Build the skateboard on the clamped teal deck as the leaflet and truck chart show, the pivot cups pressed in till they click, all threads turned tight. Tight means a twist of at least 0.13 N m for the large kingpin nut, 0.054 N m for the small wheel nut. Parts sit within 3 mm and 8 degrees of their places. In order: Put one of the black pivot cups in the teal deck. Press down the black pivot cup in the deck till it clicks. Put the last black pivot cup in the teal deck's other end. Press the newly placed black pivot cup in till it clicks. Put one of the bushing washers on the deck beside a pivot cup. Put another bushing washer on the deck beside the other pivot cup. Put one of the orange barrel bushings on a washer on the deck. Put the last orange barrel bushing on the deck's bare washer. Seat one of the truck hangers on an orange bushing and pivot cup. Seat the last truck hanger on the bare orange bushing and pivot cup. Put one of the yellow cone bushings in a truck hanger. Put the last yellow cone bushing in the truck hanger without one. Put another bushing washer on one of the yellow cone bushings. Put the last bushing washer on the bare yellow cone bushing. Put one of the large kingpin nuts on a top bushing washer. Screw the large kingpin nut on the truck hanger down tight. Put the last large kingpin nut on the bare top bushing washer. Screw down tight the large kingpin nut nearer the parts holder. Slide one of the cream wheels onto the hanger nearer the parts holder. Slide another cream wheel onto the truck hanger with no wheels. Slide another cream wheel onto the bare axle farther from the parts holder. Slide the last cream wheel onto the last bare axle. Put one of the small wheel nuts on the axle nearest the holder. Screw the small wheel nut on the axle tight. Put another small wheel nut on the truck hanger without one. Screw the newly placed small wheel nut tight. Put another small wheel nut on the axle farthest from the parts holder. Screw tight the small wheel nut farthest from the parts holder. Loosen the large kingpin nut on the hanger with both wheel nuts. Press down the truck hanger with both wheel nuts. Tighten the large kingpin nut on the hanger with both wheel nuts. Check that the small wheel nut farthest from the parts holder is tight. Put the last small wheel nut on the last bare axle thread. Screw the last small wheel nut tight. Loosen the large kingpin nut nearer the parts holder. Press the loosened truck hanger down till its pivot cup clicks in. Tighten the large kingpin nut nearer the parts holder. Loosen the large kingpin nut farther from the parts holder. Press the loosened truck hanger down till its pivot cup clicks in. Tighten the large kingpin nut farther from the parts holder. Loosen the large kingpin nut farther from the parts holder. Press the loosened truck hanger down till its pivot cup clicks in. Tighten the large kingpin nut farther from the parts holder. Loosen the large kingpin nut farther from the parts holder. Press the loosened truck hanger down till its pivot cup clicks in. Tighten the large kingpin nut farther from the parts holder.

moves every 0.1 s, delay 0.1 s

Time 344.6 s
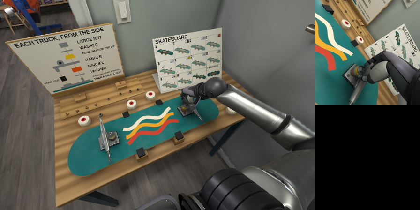C551 R533626355500600500450500586016t513519604i513559606m506536562r492534555e598586282 E475552

R499501499500502500500t500505500i500494500
Rt500504500i501493500
R499500499500502499500t500504500i501494500
R499500500500504499500t500504500i500498499
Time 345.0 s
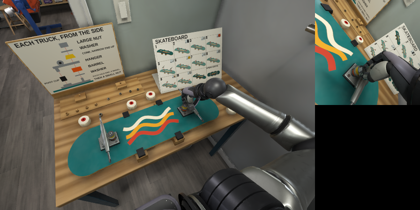C551 R533627355500600500451500587007t513525605i513552606m506536562r492534555e598586282 E475552

R499500499500513500500t500505499i501492498
R500500499500523500500t501516494i503481492m500500498r500500498
R500500499500532500500t503526488i505471486m500500497
R500500499500535500500t504529486i506468483r500500497
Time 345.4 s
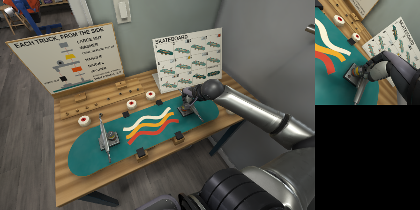C551 R533627355500600500466500594004t512527604i514551606m506536561r492534554e598585282 E475552

R500499499500527500500m500500497
Rt508528487m500500497r500500498
Rr500500498
Rt511529486m500500497r500500498
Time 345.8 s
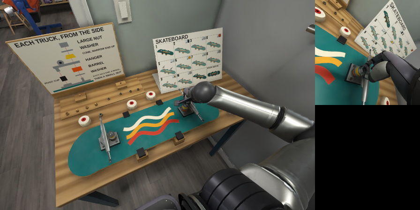C551 R533627354500600500493500600003t508527604i514550606m506536557r492534552e597579286 E475552

R501499499
Rm500500497r500500498
R501499499500504499500
R500499499500510500500
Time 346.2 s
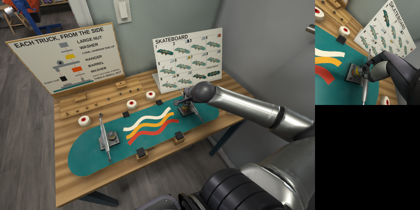C551 R533627355500600500494500600004t511527604i514550606m506536554r492534550e597578287 E475552

R500500499500515500500i506470484m500501499r500501498
R500500499500519500500
R500499499500516499500
R500499499500511499500
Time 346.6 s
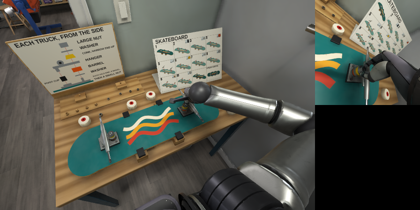C551 R533627355499600500511500599004t511527604i513550606m506537553r492535547e595574290 E475552

Rt508529486r500501499
hold
hold
hold
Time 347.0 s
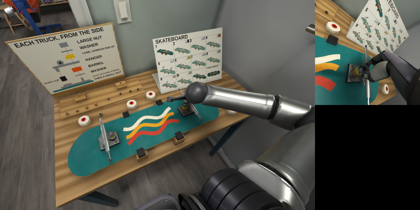C551 R533627355500600500517500599004t511527604i513550606m506537553r492536546e594570292 E475552

R500500498499509500500
R500500498499518500500
R500500498499526500500t509530485
R500499498500527500500
R501499498500520500500
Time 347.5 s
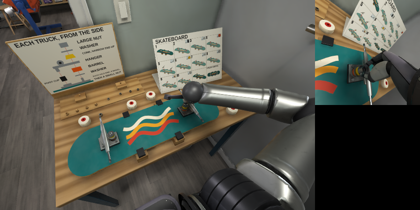C551 R533627355500600500532500595004t510527604i513550606m506537553r492536546e591564296 E475552

Rt512529486
hold
Rt514530485i506471484
hold
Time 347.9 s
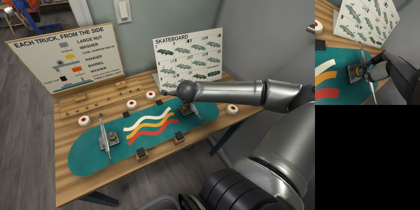C551 R534627355500600500548500588004t509527604i514549606m506537553r492536546e587559300 E475552

hold
R500500498499504500500
R500500498500508500500
R500500498500510500500
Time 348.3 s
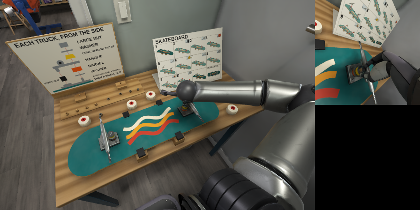C551 R534627355500600500548500587005t511526604i514550606m506537553r492536546e586559300 E475552

R500499498500510500500
R500499498499508500500
hold
hold
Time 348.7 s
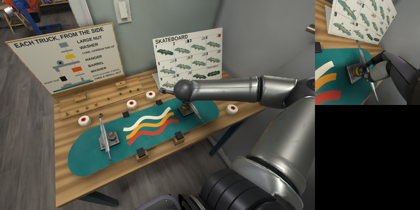C551 R534627355499600500557500582005t511526604i514550606m506537553r492536546e584557302 E475552

hold
R500500498500504500500t513531485i506472485
R500500498500507500500
R500500498499510500500
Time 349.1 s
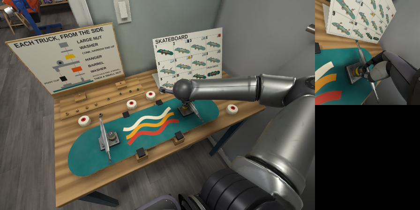C551 R533627355499600500559500581005t511526604i514550606m506537553r492536546e583556302 E475552

R500499498499510499500
R500499498499508500500
hold
R500500498500502500500
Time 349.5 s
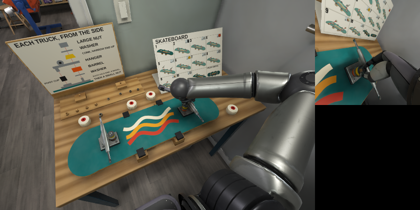C551 R534627355500600500567500574005t511526604i513550606m506537553r492536546e581555304 E475552

hold
Rt514531484
hold
R500499498499503500500
R500499498499506500500
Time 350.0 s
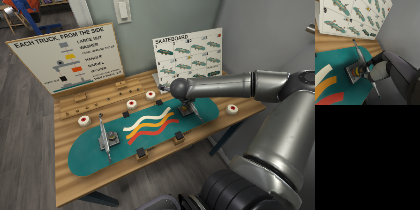C551 R534627355500600500568500574005t511526604i513550606m506537553r492536546e580555305 E475552

R500499498499509500500
R499499498500510500500
R499500497500509500500
Rt515531484i506472486
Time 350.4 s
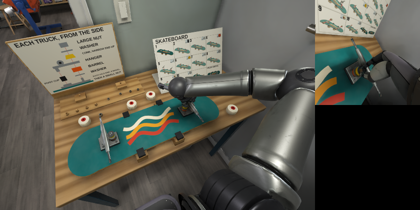C551 R534627355500600500573500568005t511526604i513550606m506537553r492536546e579554306 E475552

hold
hold
R500499498
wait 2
R500500498499505500500
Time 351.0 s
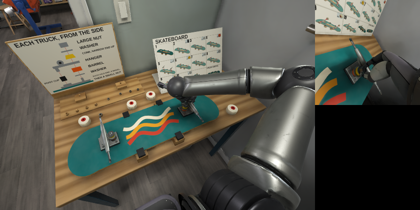C551 R534627354500600500576500565005t511527604i513550606m506537553r492536546e577553306 E475552

R500500498500508500500
R500499498500511500500
R499499498500511500500
hold
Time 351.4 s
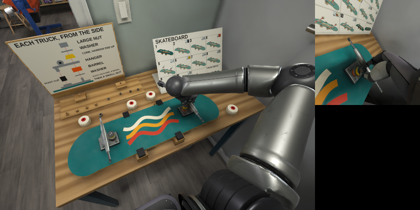C551 R534627355500600501581500559005t511526604i514550606m506537553r492536546e576552307 E475552

R499500498499505500500
hold
hold
hold
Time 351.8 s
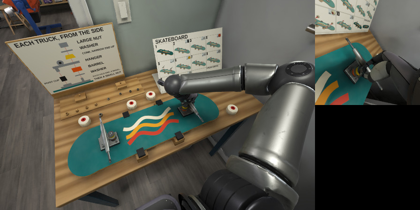C551 R533627355500600500583500555005t510527604i514550606m506537553r492536546e574552308 E475552

R500499498500504500500
R500499498500507500500
R500499498500510500500
R499499498500511500500
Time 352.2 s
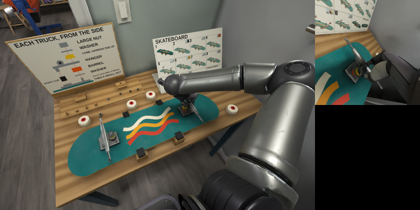C551 R534627354500600500586500552005t510526604i514550606m506537553r492536546e574552309 E475552

hold
R500500497499505500500
hold
hold
